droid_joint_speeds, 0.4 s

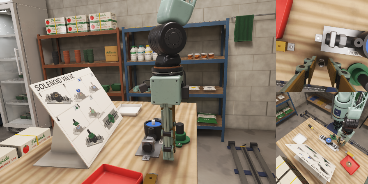R joints -33 42 117 0 21 33, 597 367 32, 0 0 -100, 0 -100 0, 36. Torso joints 162. Camera 520 949 362, 27 -93 -23, -96 -27 -6

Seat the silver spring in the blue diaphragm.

[0.00, 0.00, 0.00, 0.00, 0.00, 0.00, 0.92, 0.000]
